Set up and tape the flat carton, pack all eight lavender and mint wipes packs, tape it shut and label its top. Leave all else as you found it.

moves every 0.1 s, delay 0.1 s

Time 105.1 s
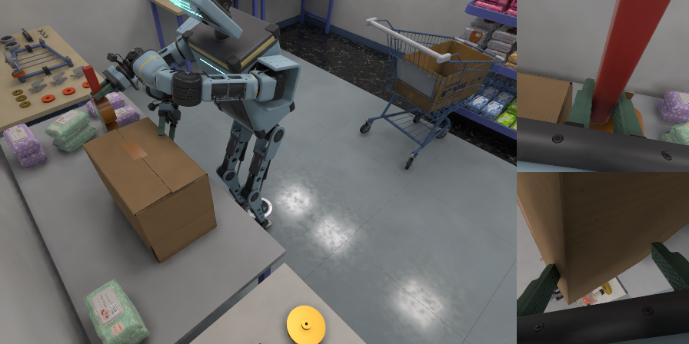C547 R406709486494555417503584555110e355695584 L346667497429533437435503576022e440646477

hold
hold
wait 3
L499498500
L499498500499500500500
R500508501
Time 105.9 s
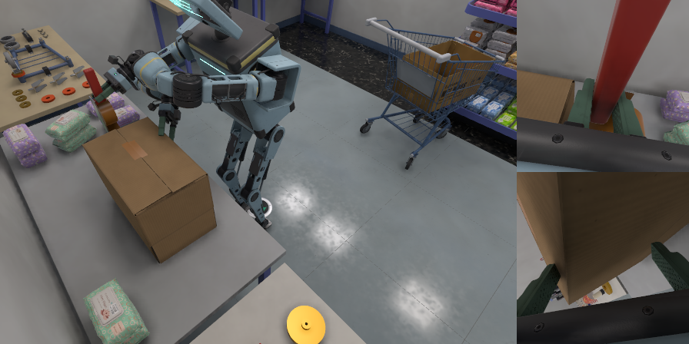C547 R406709486494554416503584554110e355695585 L346667497429533437434503575022e439646477

hold
hold
R500507501 L509499490501500499500
R500506501 L516499482e514494479
R500505500 L513499484501500499500
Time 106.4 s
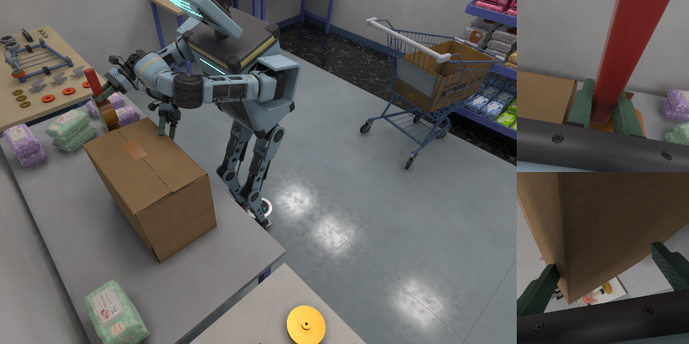C547 R407709487494555417503584555110e355695584 L349667494428534439435501576023e442645472

hold
hold
hold
L504491495497499499500
L507482493497498499500
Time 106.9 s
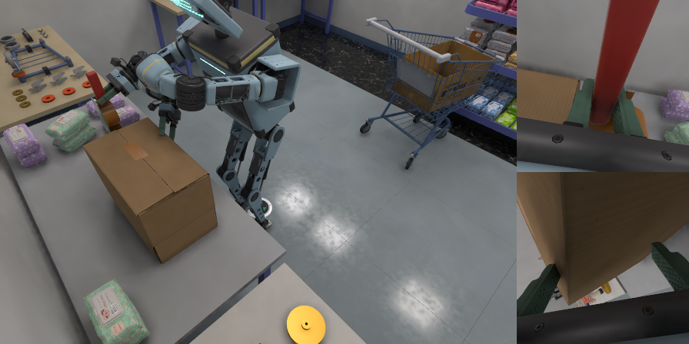C547 R407708486495555417503583555110e356694584 L351666492428534439435500576023e444645470

L506476493
L503476496
L503476495498499499500
L505478493499499501500
L508480489502499503500
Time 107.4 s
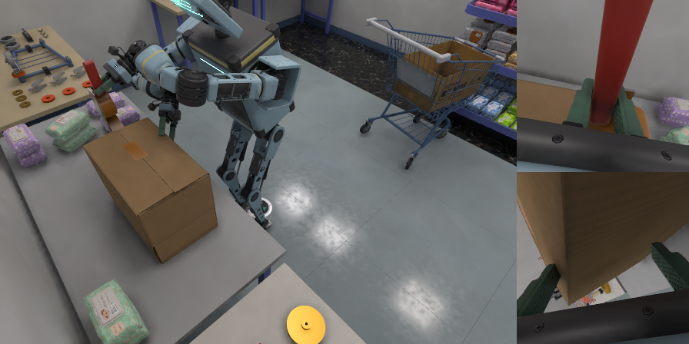C547 R407708486495555417503583555110e355694584 L353652490428533439435496575023e446639469

L511485485504499504500
L515492482505499505500
L517499479506499505500
L520503475507499506500
L524505471508499506500
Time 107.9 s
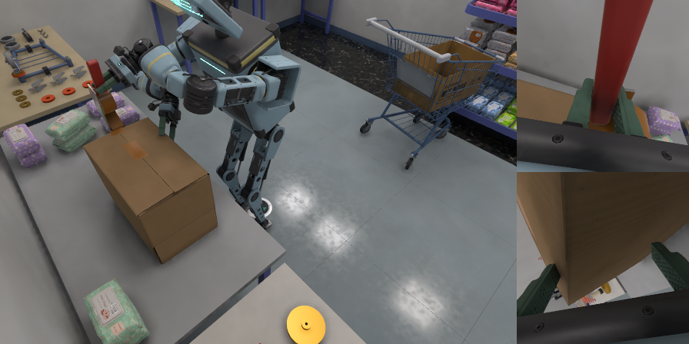C547 R407708486495555417503583555110e356694584 L362650480423531444437474573024e455641457

L528509466509499507500
L530511462510499508500
L532511461510499508500e544518467
L533511461510499508500
L533513461510499507500
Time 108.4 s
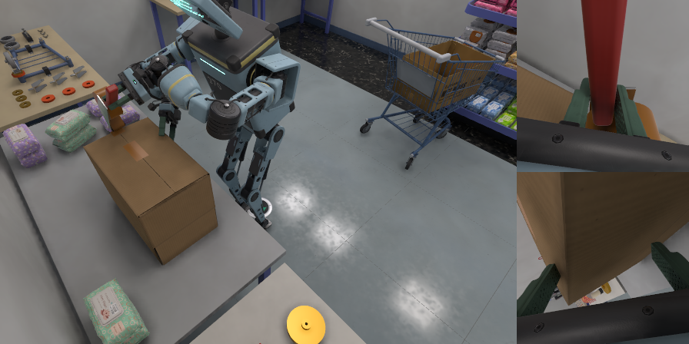C547 R407708486495555417503583555110e355695584 L376654463417527451444448564027e477653439

L531514463510500508500
L530513464511500509500
L530512464512500509500
L530511464511500509500
L531511463509499508500e556512497
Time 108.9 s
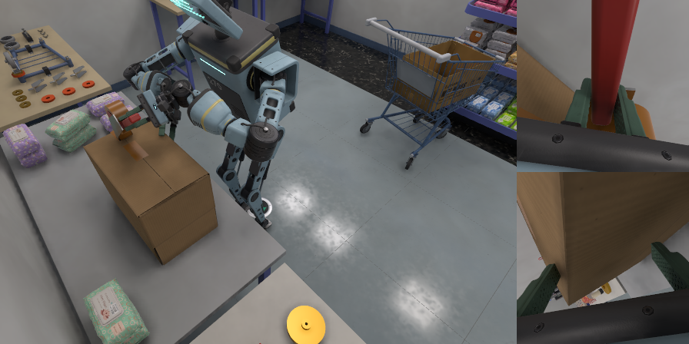C547 R407708486495555417503583555110e355695584 L395661441412521457458424549025e506666430

L532511463508499507500
L533511462507500505500
L533512461506500504500
L534512461505499504500
L533513462504499504500
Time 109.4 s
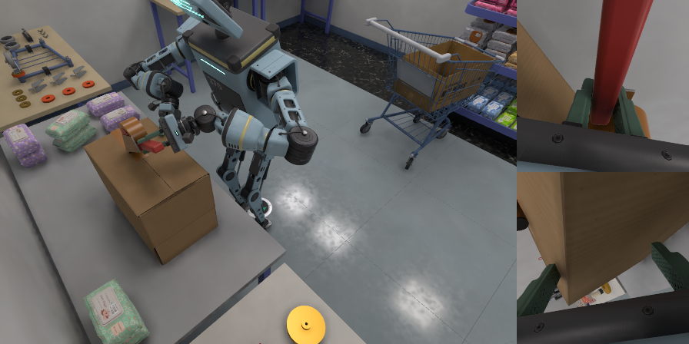C547 R407708486495555417503583555110e355694584 L411666422410517459467414538024e536669434

L533513461504500504500
L533513460504500503500
L533512461504499503500
L533512461504499503500
L531512463504499503500
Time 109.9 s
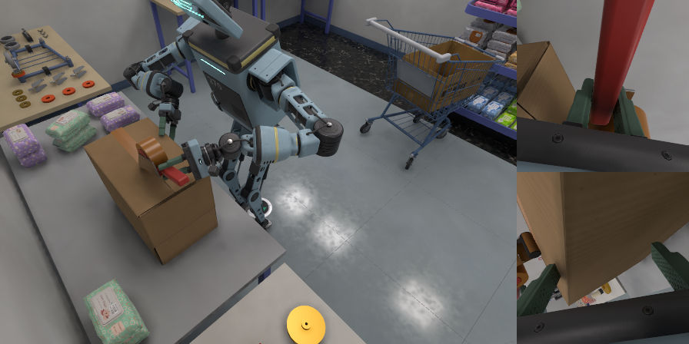C547 R407708486495555417503583555110e355694584 L430673401408512462477407527023e555667442

L523509472503499502500
L515506482501499501500
L510504487500499500500
L510505487500499500500
L510505487500500501500
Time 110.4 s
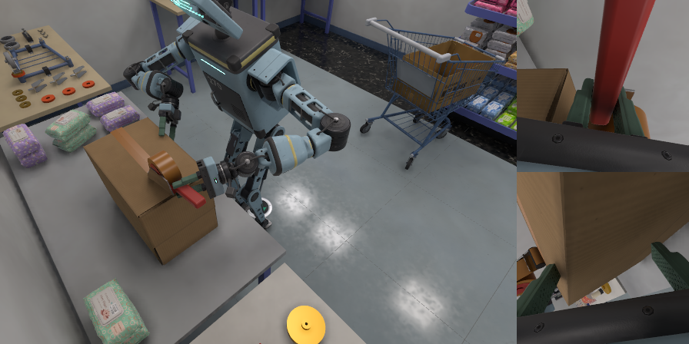C547 R407708486494555417503583555110e355694584 L440676390408509461481404522023e559665445

L511506487501500501500
L510505488501500500500
L510505489501500500500
L510506489
L510505489501500500500
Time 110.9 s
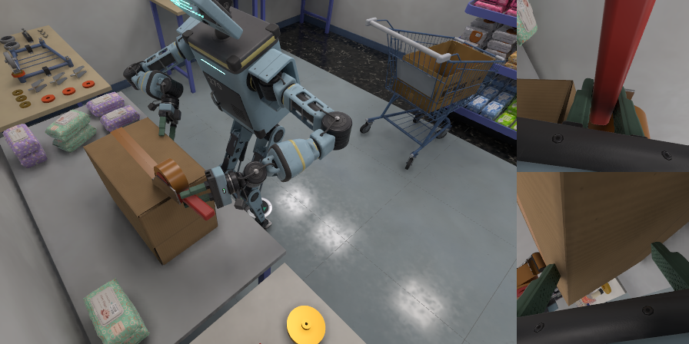C547 R407708486494555417503583555110e355694584 L446678383408507462485403518023e560665445

L510505488501500500500
L511506487501500500500
L517509480502500501500
L524512472503500503500
L527513468504499503500
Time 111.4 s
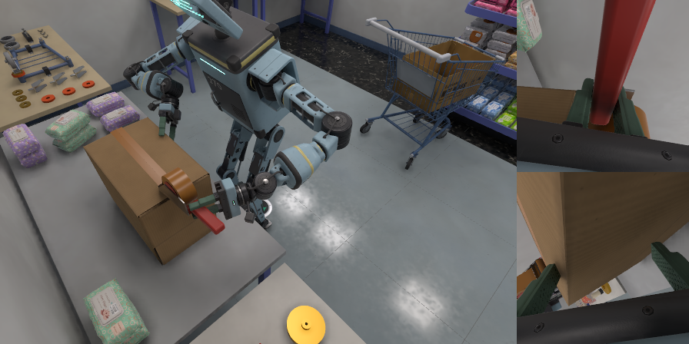C547 R407708486494555417503583555110e355694584 L456682371407504463491401511023e560665445

L526513470504499502500e495502496
L515514483e495502496
L501512497500500501500e497502497
L492511507e498499497
L490509511e500499499
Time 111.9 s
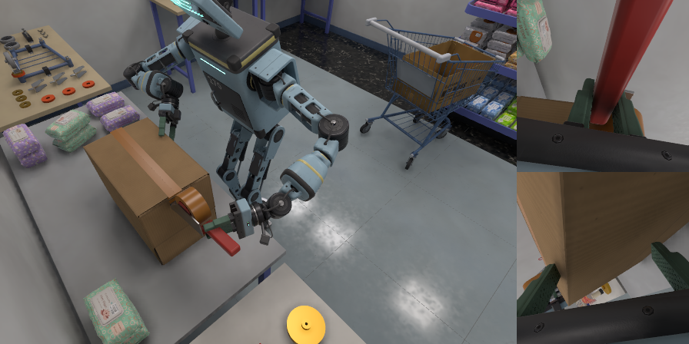C547 R407708486494556417503583555110e356694584 L460689367408504462492401509022e558666444

L493511508e498500497
L495519505
L496518502
L498521500
L509511489
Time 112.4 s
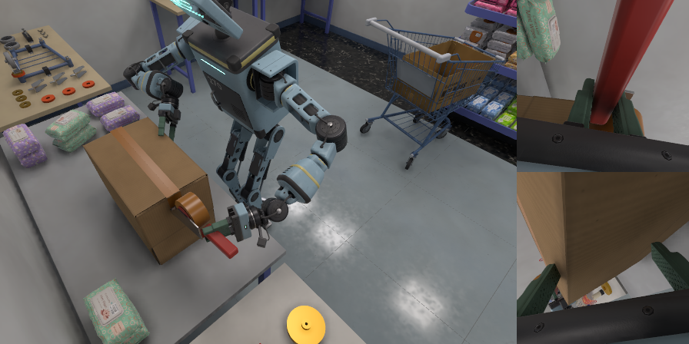C547 R406708486494555417504583555110e355694584 L460700367407504462491401510022e556667443

L520500477
L523486474500500500500
L519474477499500499500
L514461483498499499500
L510454489498499499500
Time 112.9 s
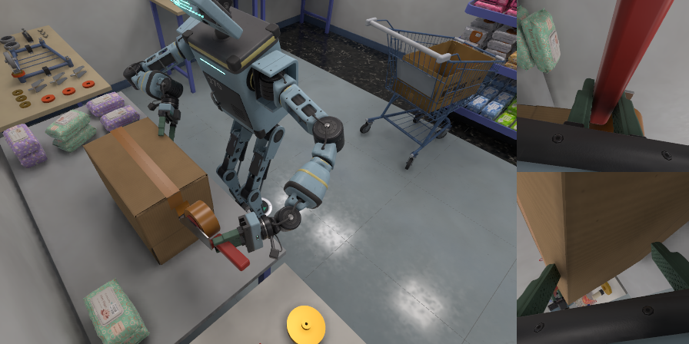C547 R406708486494555417504583555110e355694584 L469689356408505462489401512022e555666442

L504450496499500499500
L498450502499500499500
L492451508499500500500
L490455511499500500500
L493472508
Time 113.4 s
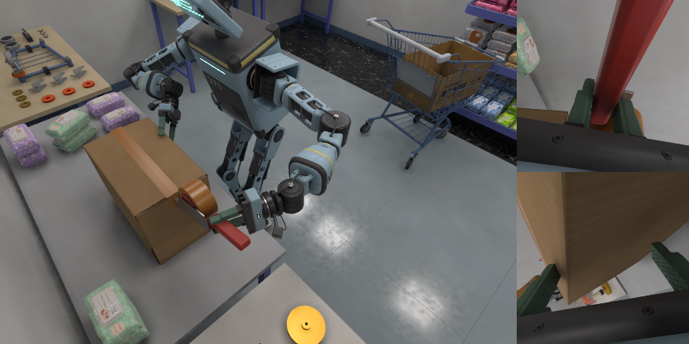C547 R406708486494555417504583555110e355694584 L468663358408507462486402516022e559663444

hold
hold
L500500499
R500503501 L496496501500500502500
R501492501 L477478509497499506500
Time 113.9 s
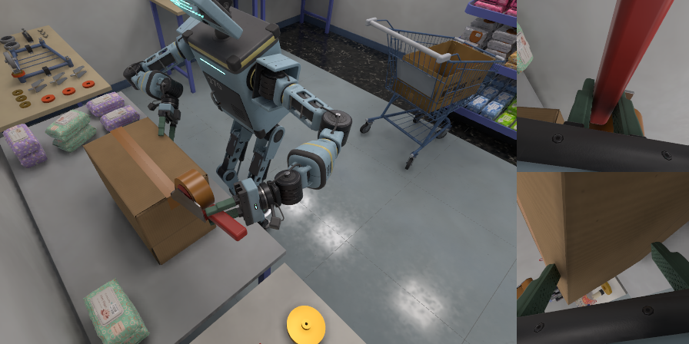C547 R406708487494556418504583556110e355694584 L466660359408505461488402517022e559662444

R503478503502499499500 L457459518493499511500
R506465514501499497500e493479498 L449451526492499513500
R507462527501500492500e491479507 L451455530494498511500
R506458531500501481500e489486520 L453458535496498509500
R503458529499502471500e490493530 L454462540498498508500
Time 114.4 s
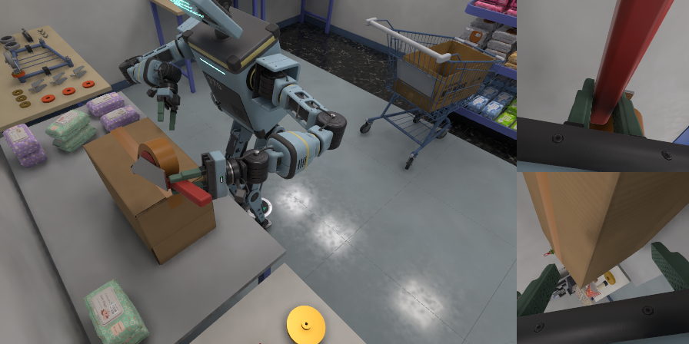C547 R409689497506557418521580557110e352686587 L439636374411483458505404529022e552660440

R496463526500502470500 L459471542499498505500
R490469523500502473500 L465480541500498501500
R478475522502501474500 L468487544502499498500e486484495
R458484523505500474500 L468494552503500495500e486483495
R442488526506500474500 L469503561502501490500
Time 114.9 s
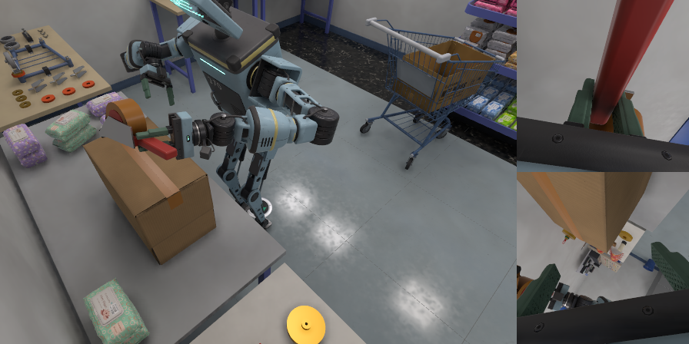C547 R395675510531552420559556559110e348685611 L420629400412487455500404528022e544651437

R436489528507500475500 L474509565501502487500
R436491528508500476500 L481518565500503484500
R437491527510500476500 L488523565498504481500
R438491526511499477500 L494521551498504484500
R437491527511498477500 L498511526500503492500
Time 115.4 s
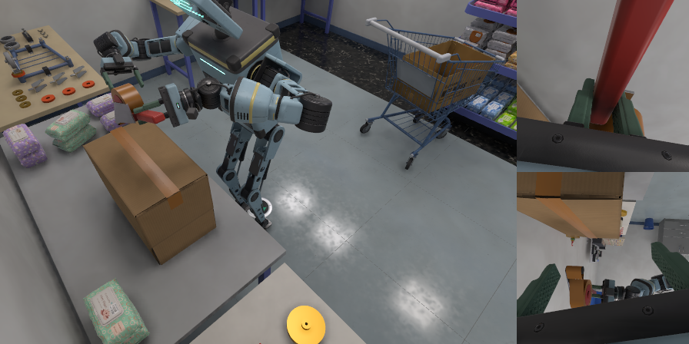C547 R363670524551546427574518564110e351683629 L413638431409512460473409532022e537640438

R450493522509499481500
R476497510505499490500
hold
hold
hold
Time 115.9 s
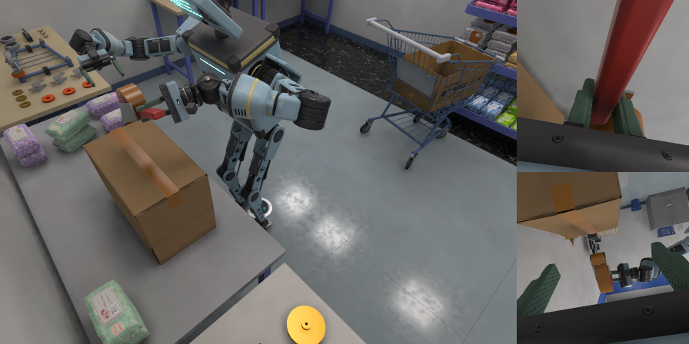C547 R350668530560542432575500566110e350682627 L413639432409514461472409532022e537639438

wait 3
R500501500
R500501500
hold
hold
B500499500
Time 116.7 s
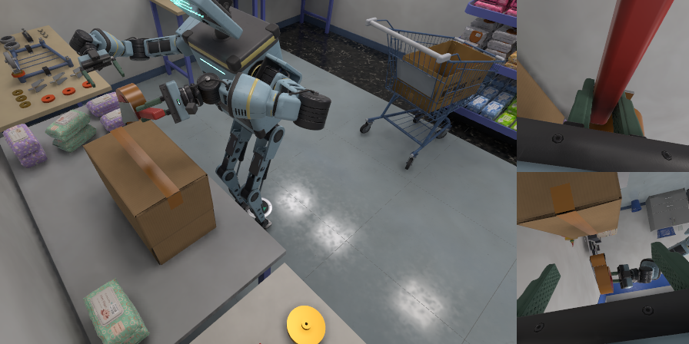C547 R350668530560542432575500566110e350682626 L412639432409514461472409531022e537640438

B500497499
B499495498
B499492496
B499488495
B499485494
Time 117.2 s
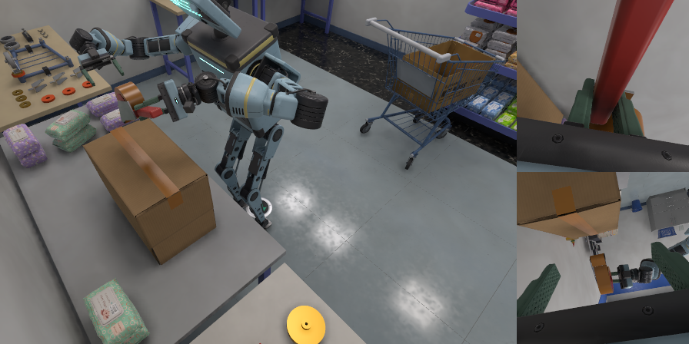C547 R348668534559542431576500565110e348682631 L409639436409514462473409532022e534640440

B499483493
B499480492
B498477491
B498475490
B497473488
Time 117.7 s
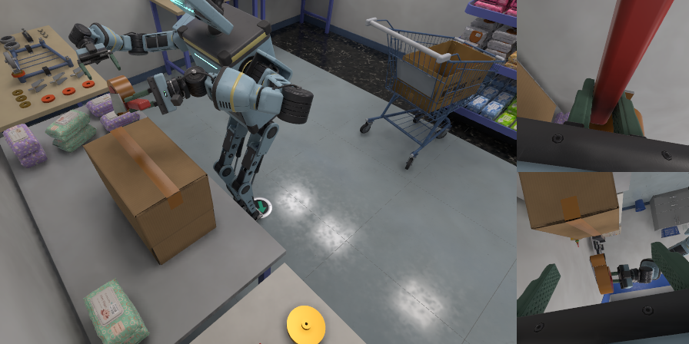C547 R340668548557542429578500563110e344682644 L398639447408514465473409533022e523640448

B497471487
B497469487
B497467487
B497466486
B497464485
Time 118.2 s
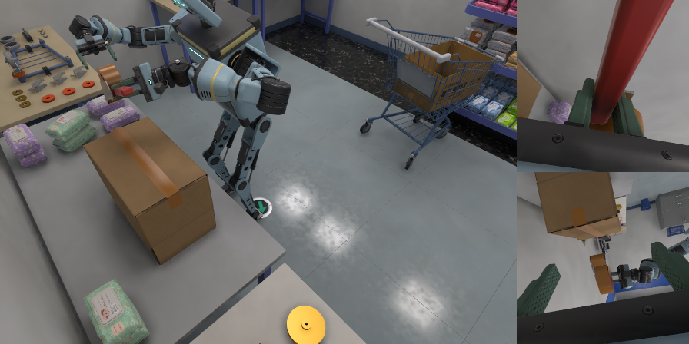C547 R328668572553542426581500558110e338682665 L380639468406514470475409534022e506640460

B497463485
B497462484
B497462484
B496461484
B496461484
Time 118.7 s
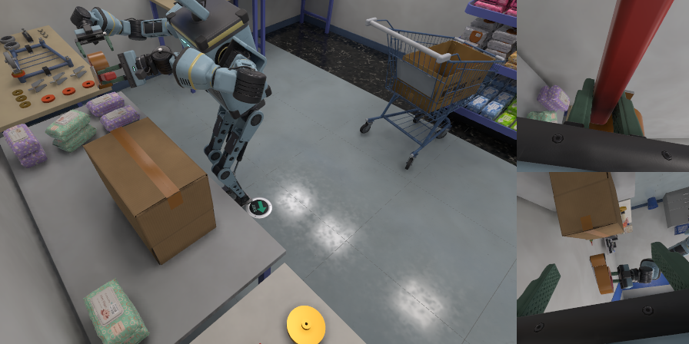C547 R317668595549542423584500554110e332682691 L363639489404514475477409535022e488640475

B497461484
B497462484
B497462484
B496463485
B496464485
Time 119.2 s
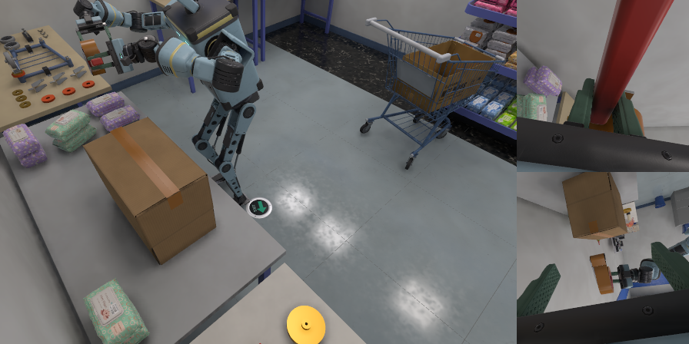C547 R306668622544542421588500548110e327682717 L346639513403514481479409537022e470640492

B497465485
B498467486
B497468487
B497470488
B498472488
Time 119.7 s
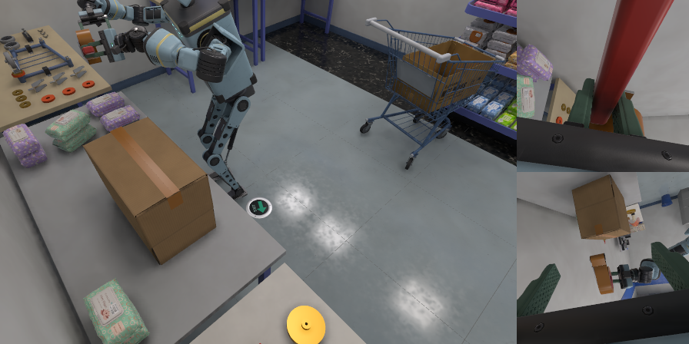C547 R299668646540542418590500544110e325682739 L333639535402514486481409538022e455640508

B498474489
B498477490
B498480492
B499482493
B499484494
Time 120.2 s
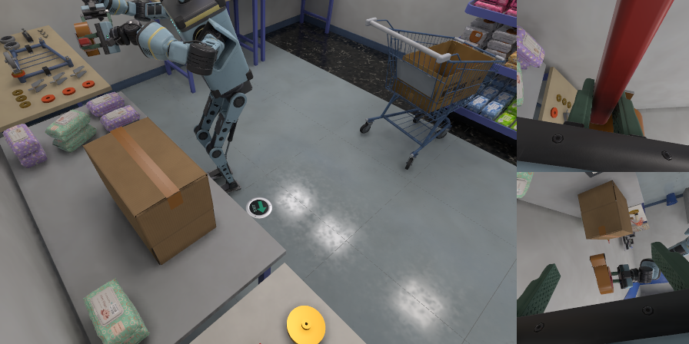C547 R295668663537542417591500541110e323682755 L325639551402514490483409538022e446640519

B499487495
B499490496
B499494497
B500497498
hold
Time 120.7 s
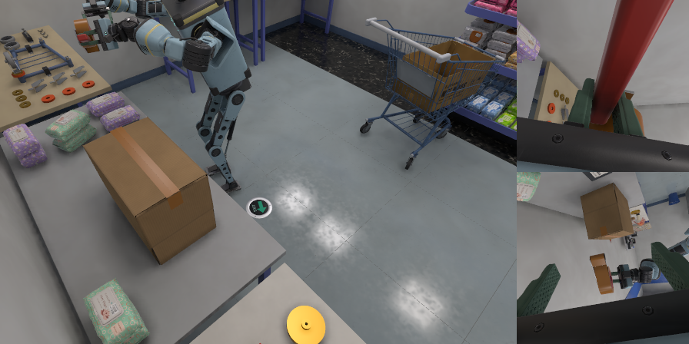C547 R293668669536542416592500539110e323682761 L322638557401514491483409539022e442640523

hold
hold
hold
L498517493514495497500
L495535485526490493500
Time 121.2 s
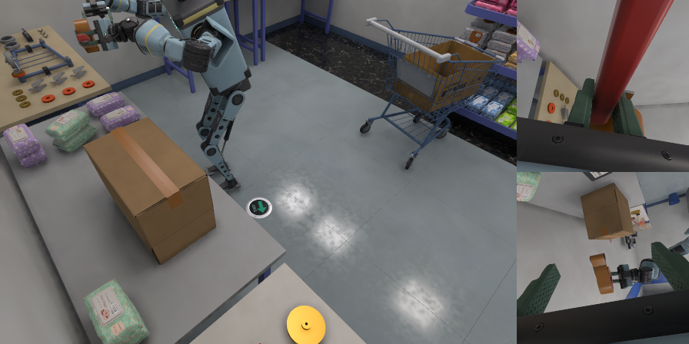C547 R293668669536542416592500539110e323682761 L321644554403519488478406525022e441640522

L493543482530488491500
L494541483530487492500
L496541483529486493500e491505500
L496541483529485493500
L495540483529484493500
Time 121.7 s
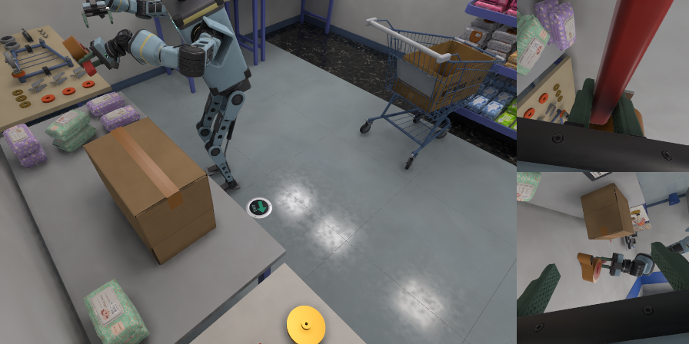C547 R293668669536542416592500539110e323682761 L318665545411540480466410471022e436644522

L495542484528483493500
L496541484526481494500
L496540484526480495500
L496539484524479496500e485507501
L496539483523478496500e483506502
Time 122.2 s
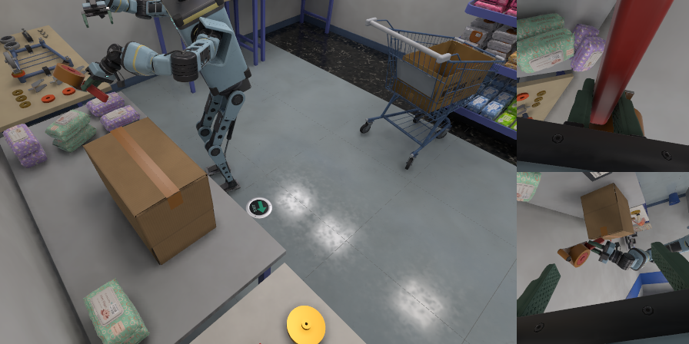C547 R293668669536542416592500539110e323682761 L316688536426562475478442422022e428649522

L496539484522476496500
L496539484521475496500
L496539484520475496500
L496539483518474497500
L497539484516473497500e478511506
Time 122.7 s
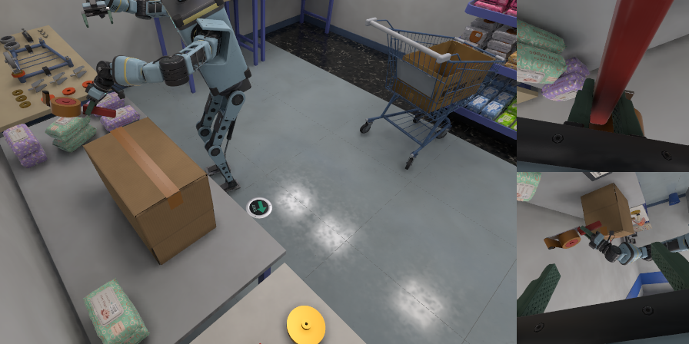C547 R293668669536542416592500539110e323682761 L313711527446579471518478404022e416655524

L497539484515472497500
L496538484513471498500
L497539484512470498500
L496537484510470498500
L496537484508471497500
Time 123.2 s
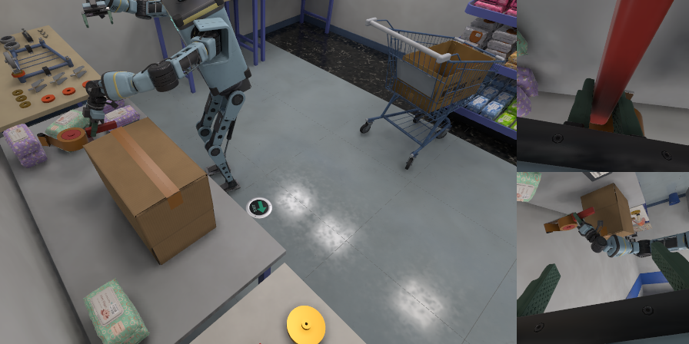C547 R293668669536542417592500539110e323682761 L311735517472591469572499430022e403664529

L497540486507473497500e471520518
L497542488505477498500e473522520
L498547492503484499500e478527520
L500550496500492500500e484530517
L500546498e488528515
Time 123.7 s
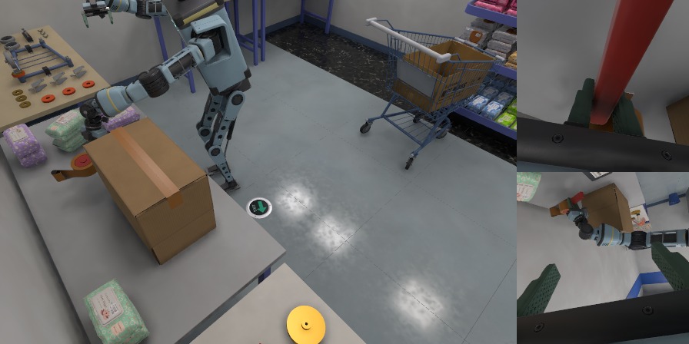C547 R293668669536542417592500539110e323682761 L310759512485595471590501456022e389679540

L500539499
L499529499
L500523500498500500526
L500512500
hold
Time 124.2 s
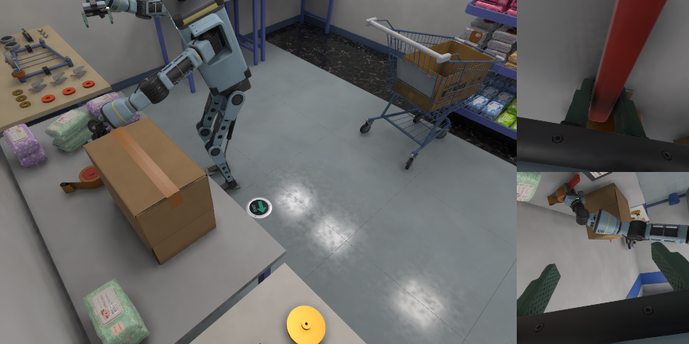C547 R293668669536542416592500539110e323682761 L310774512485594469590500456040e385689547

hold
hold
hold
hold
R493510515 L502480506
R486520529 L506460513
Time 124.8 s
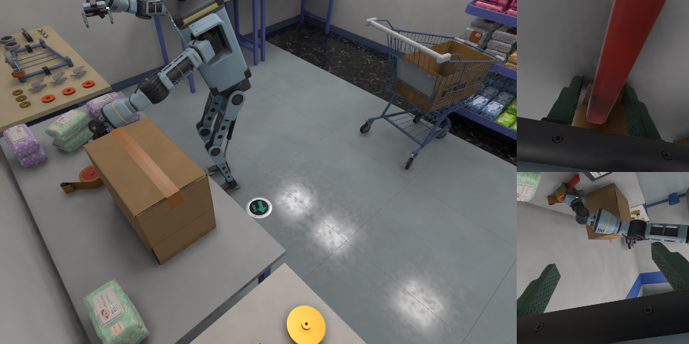C547 R292670671536542417592500539110e324683762 L310771513485594469590500456048e387687545

R490516525 L507446514e519461472
L508439514501500500508e517460477
L508436514503499500500e519462481
R500499499 L509436514507497502529e522466483
L513444519516493504500e527475483
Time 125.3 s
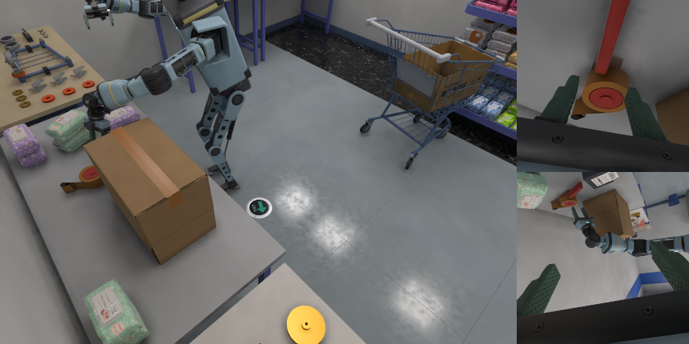C547 R289674678536542416592500539110e326684765 L315739521484595473591504458070e398667532

L516449523525489507535e533483482
L518454526530487508500
R500500499 L519455526533486507513
L519455527534486505500
L519454527534486503500
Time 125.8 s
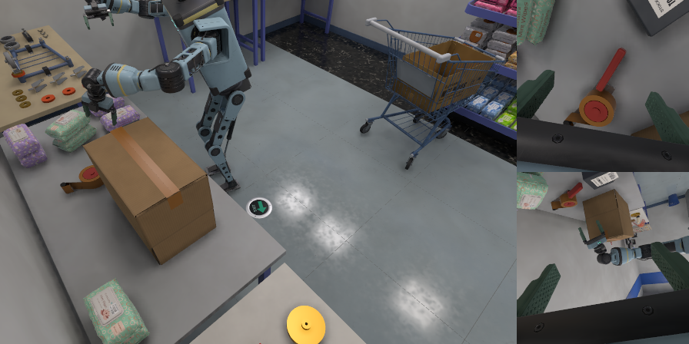C547 R289674678536542416592500539110e326684765 L324714534472594519595530491110e416662523

L520453527535487501500
L520453526536488499500e526499494
L520452526536490497500e523499496
L520450526536491495500e520501497
L520450525536492493500e520503497
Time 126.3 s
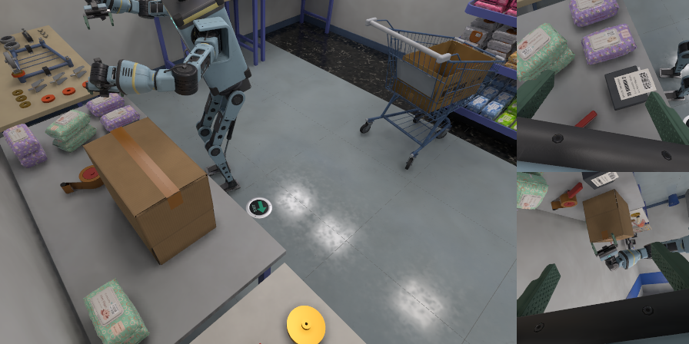C547 R289674678536542416592500539110e326683765 L335688549465566566594519530110e430661520

L520453523536494493500e519504497
L514466515525496495500
L506484505
hold
L499501500
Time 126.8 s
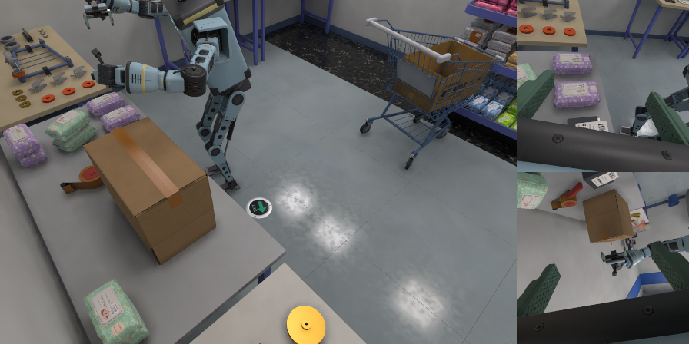C547 R289674678536542416592500539110e326684765 L341674555465543583592500539110e436662519

hold
hold
L500501500
R500499500 L500502500
hold
hold
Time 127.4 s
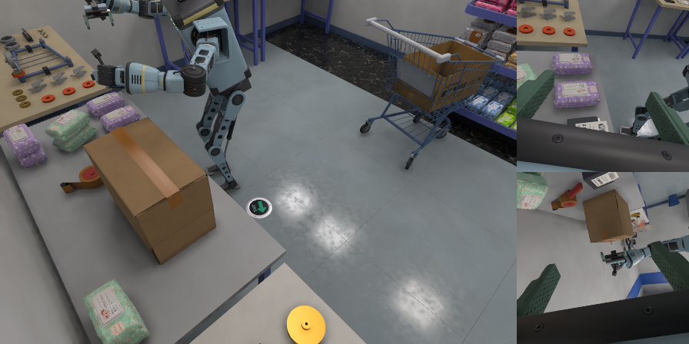C547 R289674678536542416592500539110e326684765 L341674555465543583592500539110e436663519

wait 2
B500502501
B501505501
B501507502
L500500498501500500500 B501509503
B501512504
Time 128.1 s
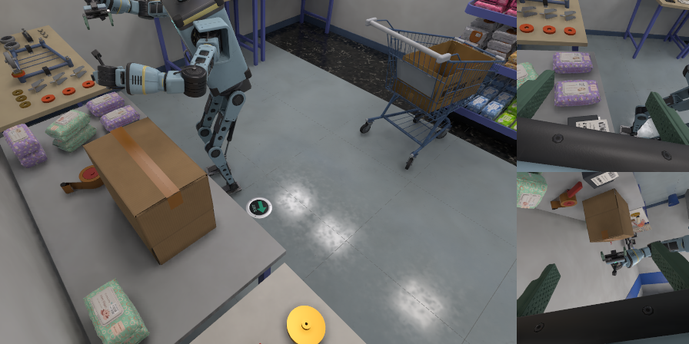C547 R290674674536542417592500540110e326684761 L343674552464542583592500540110e438663517

B502514504
B502516505
B502519506
B502521507
B502523507
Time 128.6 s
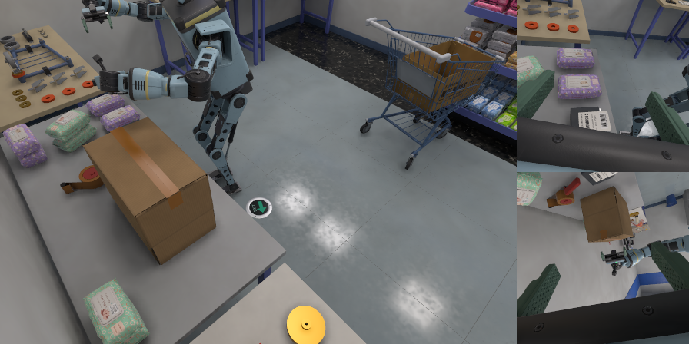C547 R292674662538542417591500542110e327684750 L348674541462542582591500542110e444663508

B503524508
B503526509
B503529509
B503531510
B504532510
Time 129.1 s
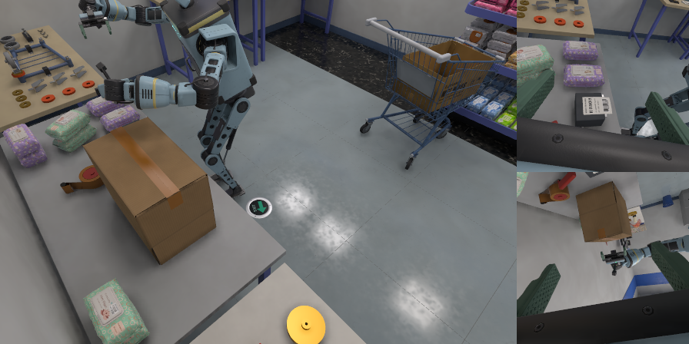C547 R296674646540542419590500544110e329684732 L355674526460542581590500544110e453663494

B504533511
B504534511
B504535511
L501500500 B504537511
B504538512
